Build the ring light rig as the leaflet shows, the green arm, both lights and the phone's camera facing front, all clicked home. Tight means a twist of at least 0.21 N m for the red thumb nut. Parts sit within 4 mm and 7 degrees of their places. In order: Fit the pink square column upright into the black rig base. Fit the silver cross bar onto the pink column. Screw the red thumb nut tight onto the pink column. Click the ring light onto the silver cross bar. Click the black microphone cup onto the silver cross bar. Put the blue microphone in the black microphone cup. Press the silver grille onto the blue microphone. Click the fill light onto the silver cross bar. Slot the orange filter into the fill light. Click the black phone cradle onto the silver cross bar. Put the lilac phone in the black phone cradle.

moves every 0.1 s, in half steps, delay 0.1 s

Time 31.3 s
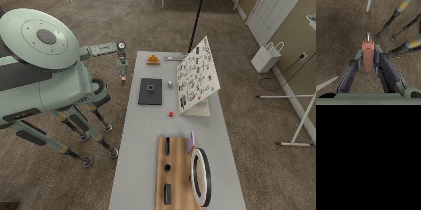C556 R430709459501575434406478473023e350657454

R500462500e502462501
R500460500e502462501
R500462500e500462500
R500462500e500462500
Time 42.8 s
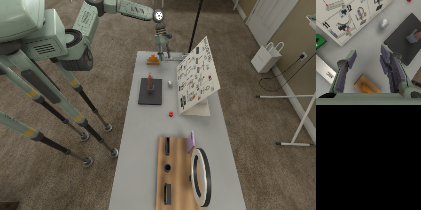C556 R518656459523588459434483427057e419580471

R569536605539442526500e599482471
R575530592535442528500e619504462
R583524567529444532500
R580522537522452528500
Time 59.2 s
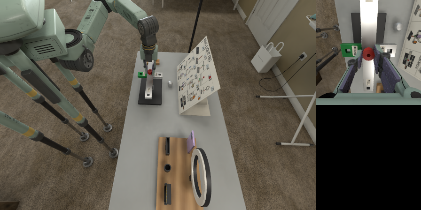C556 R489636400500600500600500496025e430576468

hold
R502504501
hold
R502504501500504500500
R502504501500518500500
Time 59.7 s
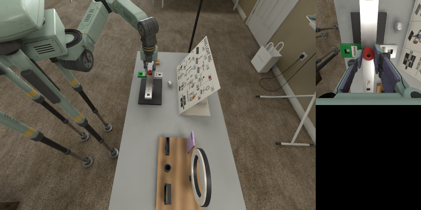C556 R489636400500600500600500496025e430576468

R502504501500536500500
R502504501501566498500
R502504501501592498500e513544509
R502504501500606500500
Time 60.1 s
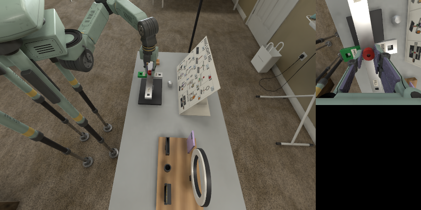C556 R489636400500600500591500460025e432582469

R502504501500612500500
R502504501501614498500
R503504499500612500500e505518503
R503504499500612500500
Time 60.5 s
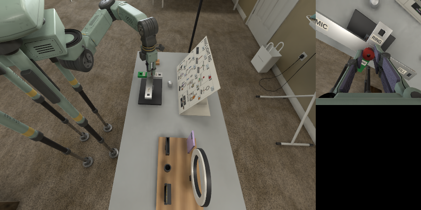C556 R489636400500600500531500405025e434589470

R503504499500612500500e499502502
R503504499500612500500e497496501
R501504498500614500500e499502502
R501504498500614500500e500500500
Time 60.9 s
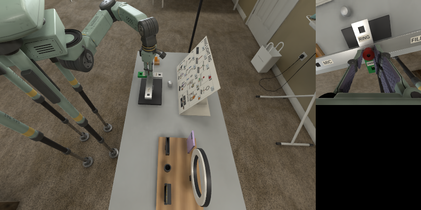C556 R489636400500600500450500414025e434590470

R501502498500614500500
R501502498500612500500e500498500
R501502498500616500500e499500502
R501502498500612500500e496496503
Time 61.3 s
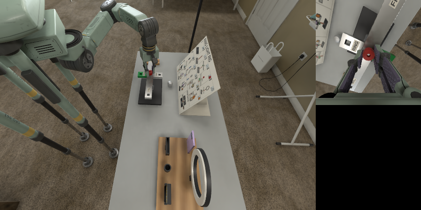C556 R489637400500600500402500482025e435590470

R501502498500610500500e500498500
R500502500500612500500e500502500
R500502500500612500500e500500500
R500502500500612500500e502506501
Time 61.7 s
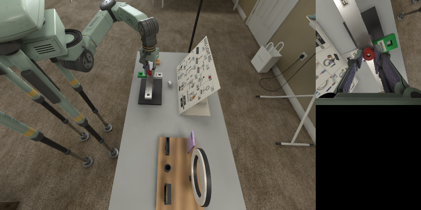C556 R489637400500600500415500553025e435590470

R500502500500614500500e497496501
R500502500500612500500
R500502500500610500500e501498498
R500502500500608500500e498494499
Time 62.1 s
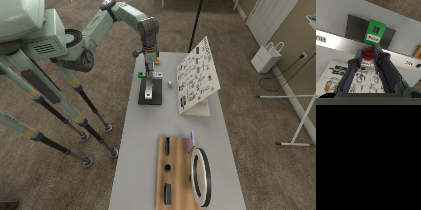C556 R489637400500600500485500599025e435590470

R500502500500602500500
R500502500500576500500
R502502501500552500510
R502502501500526500500
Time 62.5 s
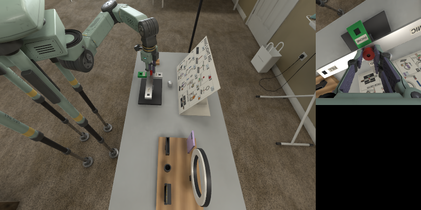C556 R489637399500600500554500584025e436592470

hold
hold
R498498499500496500500
R498500499500484500500
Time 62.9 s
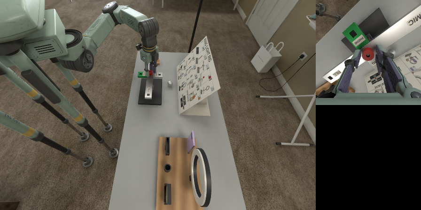C556 R490637400500600500563500577036e436594470

R500500500500466500500
R500500500500436500500
R500500500500410500500
R500500500500398500500
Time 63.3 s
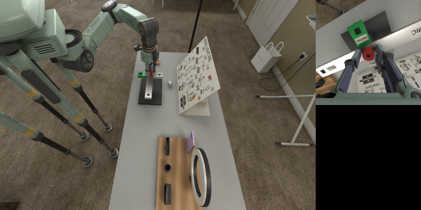C556 R489637399500600500530500595036e435589470

R500498500500394500500
R500498500500394500500e483452494
R500500500500390500500
R500500500500390500500
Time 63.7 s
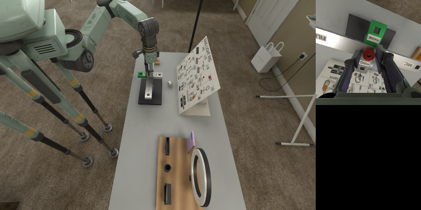C556 R489637399500600500452499588036e431579468

R502498501498392499500e487474496
R500498500498390499500e492490498
R500500500500392500500e499502502
R500500500500390500500e498498499
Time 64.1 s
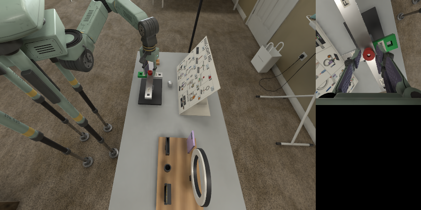C556 R489637399500600500403500523036e430575468

R500500500500392500500e499502502
R499500502500392500500e498498499
R500500500500390500500e500500500
R500500500500392500500e500498500
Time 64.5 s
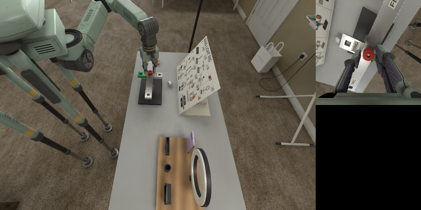C556 R489637400500600500417500444036e430575467

R500500500500392500500e503508504
R500500500500390500500e500500500
R500500500500390500500e502504501
R500500500500390500500e498494499
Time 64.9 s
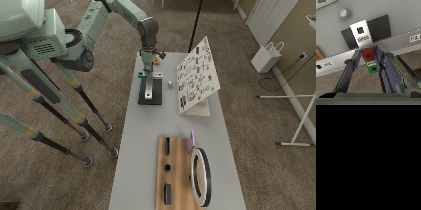C556 R490637400500600500486500401036e430576468

R500500500500392500500e502504501
R500500500500390500500e499496497
R500500500500390500500e500500500
R500500500500394500500e498494499
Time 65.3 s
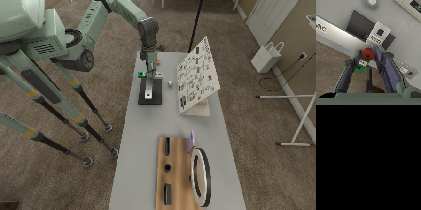C556 R490637400500600500564500423036e430575467

R500500500500402500500e504508502
R500500500500424500500e506510501
R500500500500454500500
R500500500500478500500
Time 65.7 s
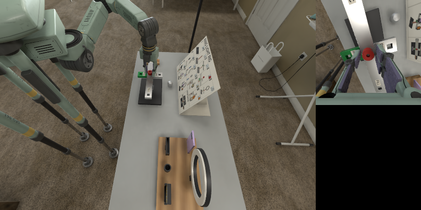C556 R490636400500600500597500477036e430575467

hold
hold
R500500500500500500464
hold
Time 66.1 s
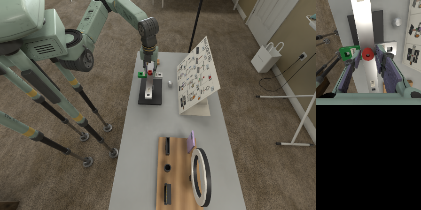C556 R490636400500600500599500483036e430575467

hold
hold
hold
hold
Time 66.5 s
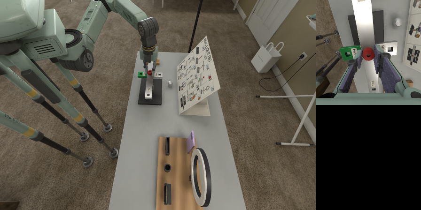C556 R489636400500600501599500483026e430575467

hold
hold
R503500499500502500500
R503500499500516500500
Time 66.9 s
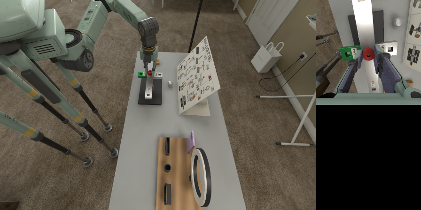C556 R489636400500600501599500483026e430575467

R503500499500536500500
R503500499500566500500
R503502499500590500500
R503502499500602500500e518550509
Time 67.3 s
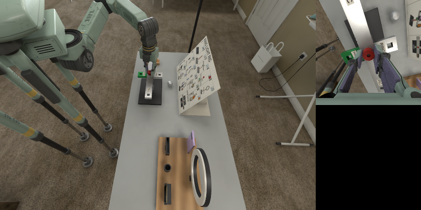C556 R489636400500600501586500449025e431580469

R503502499500608500500
R501502498500610500500
R501502498500610500500
R501502498500610500500e502506501
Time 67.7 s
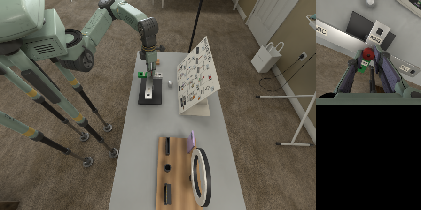C556 R489637400500600500531500405025e434588470

R501502498500612500500
R501502498500612500500e497496501
R501502498500610500500
R501502498500610500500e500498500
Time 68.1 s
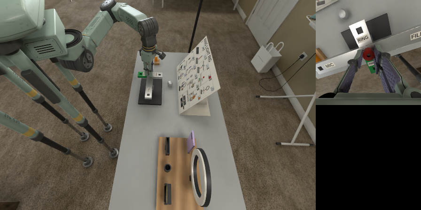C556 R489637400500600500442500419025e434590470

R501502498500608500500e497494501
R500502500500608500500e503504499
R500502500500610500500e500500500
R500502500500610500500
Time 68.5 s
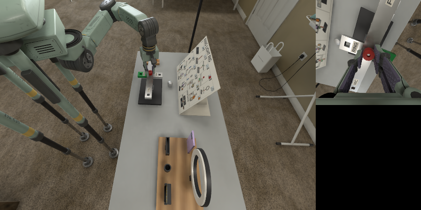C556 R489637400500600500401500488025e434589470

R500502500500610500500e501496498
R500502500500606500500e501496498
R500502500500610500500e497496501
R500502500500612500500e500498500
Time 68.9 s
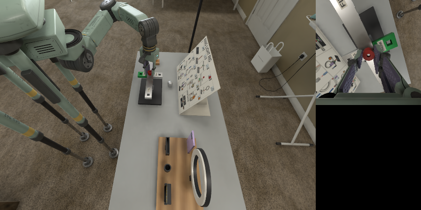C556 R489637400499600500417500556025e435590470

R500502500500610500500e502506501
R500502500500608500500e496498503
R500502500500610500500
R500502500500608500500
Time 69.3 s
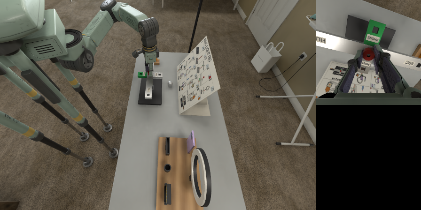C556 R489637400499600500497500600025e435590470

R502502501500600500500e511530501
R502502501500576500500
R502502501500548500510
R502502501500524500500
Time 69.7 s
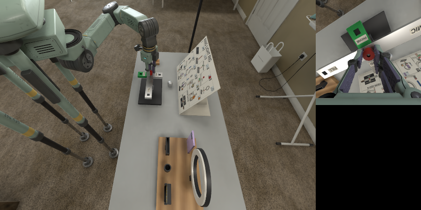C556 R489637400500600501558500581025e437595470

hold
hold
R500500500500498500500
R500500500500484500500
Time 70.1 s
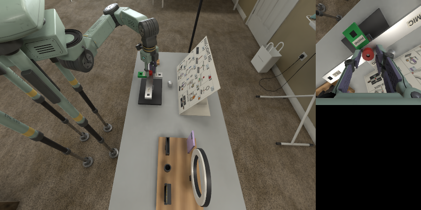C556 R489637400500600501563500578036e437596470

R500500500500464500500
R500500500500436500500
R500500500498410499500
R500498500498398499500
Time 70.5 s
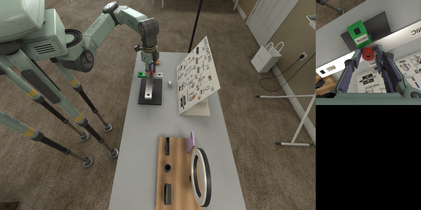C556 R490637400499600501539500592036e436593470

R498498499500392500500
R500500500500390500500
R500500500500390500500
R500498500500394500500
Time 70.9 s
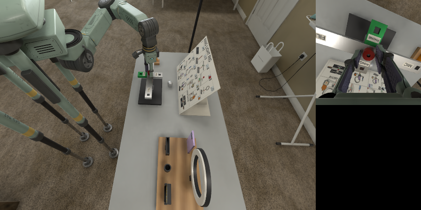C556 R489637400500600500460500592036e433585470

R500500500500392500500e483450489
R500500500498392499500e482458491
R500498500498390499500e492488498
R500498500500390500500e497496501
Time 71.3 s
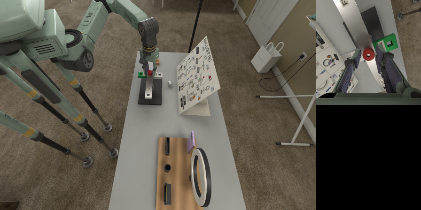C556 R489637400500600500403500524036e430575468

R500500500500390500500e499502502
R500500500500392500500e498498499
R500500500500390500500e500500500
R500500500500390500500e503510504
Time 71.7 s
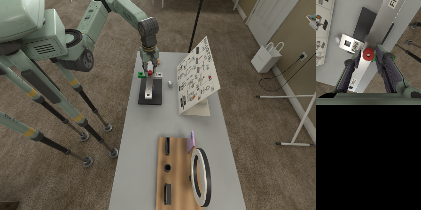C556 R489637400500600500412500453036e429575467

R500500500500390500500e501506503
R500500500500392500500e499500502
R500500500500390500500e500498500
R500502500500392500500e499500502
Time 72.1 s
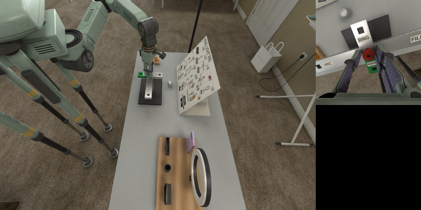C556 R490637400500600500486500401036e430576468

R500502500500392500500e500498500
R500500500500392500500e499500502
R500498500500392500500e500498500
R500500500500396500500e502504501
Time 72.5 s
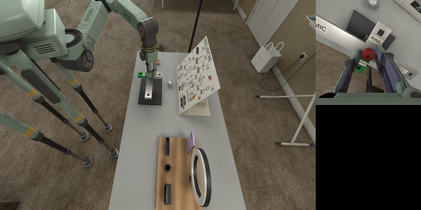C556 R489637400500600500564500423036e430575468

R500500500500404500500e500500500
R500500500500424500500
R500500500500450500500
R500500500500476500500
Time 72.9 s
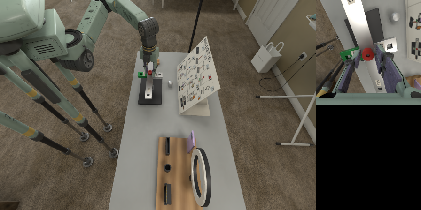C556 R489637400500600501597500477036e429573467

hold
hold
R500500500500500500464
Re501506503
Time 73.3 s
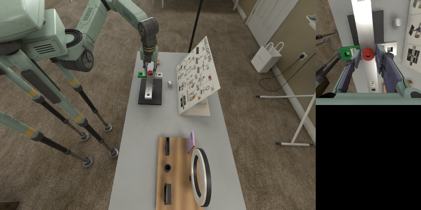C556 R489637400500600500599500483036e429573467

hold
hold
hold
hold
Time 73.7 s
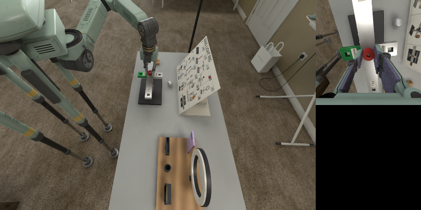C556 R489637400500600501599500484026e429573467

hold
hold
R503500499500504500500
R501500498500518500500
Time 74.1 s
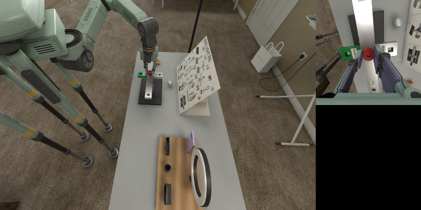C556 R489637400500600501599500483026e430573467

R501500498498536499500
R503500499500564500500
R501500498500588500500
R501500498498602499500e512550512
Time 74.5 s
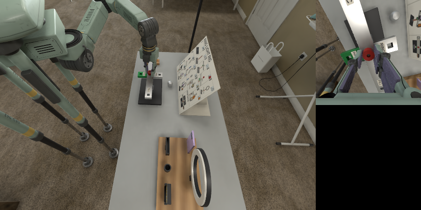C556 R489637400500600501586500448025e431579468

R501500498500608500500
R501500498500612500500
R501500498498610499500
R501500498500612500500e507524504
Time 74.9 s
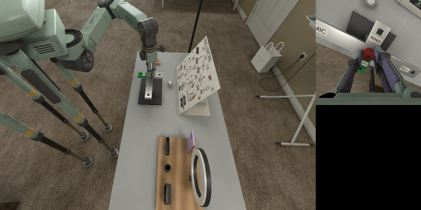C556 R489637400500600500532500405025e433586470

R501500498500610500500e504508500
R501500498500608500500e504510500
R500500500500612500500e497498501
R500500500500610500500
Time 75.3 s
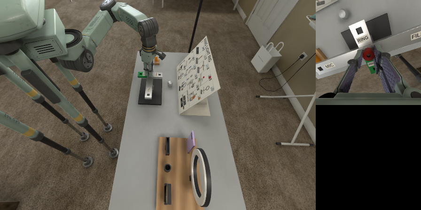C556 R489637400500600500442500418025e434590470

R500502500500608500500e498494499
R500502500500610500500
R500502500500610500500e500500500
R500502500500610500500e498494499
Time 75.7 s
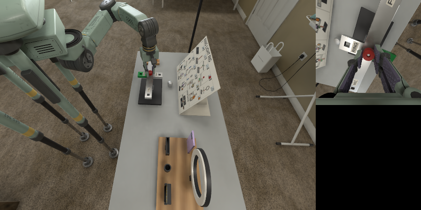C556 R489637400500600500401500488025e434590470

R500502500500608500500e503504499
R500502500500608500500e501498498
R500502500500608500500
R500502500500610500500e497494501
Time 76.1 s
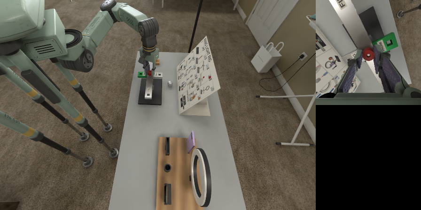C556 R489637400500600500424500565025e435591470

R502502501500608500500e501494498
R500502500500610500500e500498500
R502502501500608500500e500500500
R502502501500606500500
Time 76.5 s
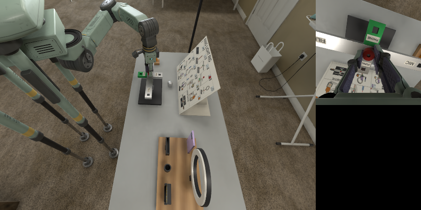C556 R489637400499600500498500600025e435589470

R502502501500598500500
R502502501500576500500
R502502501500548500510
R502502501500524500500
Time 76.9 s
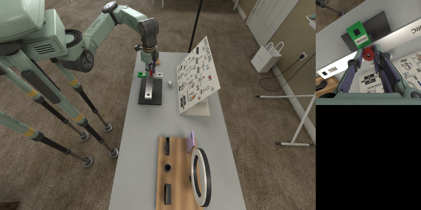C556 R489637400499600500558500581026e437595470

hold
hold
R501498498501496498500
R501498498500484500500
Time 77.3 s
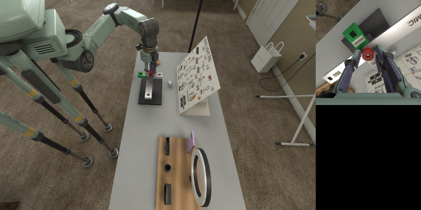C556 R489637400499600500564500577036e437596470

R500500500500464500500
R499500502500436500500
R498500499500412500500e487464500
R500500500500398500500
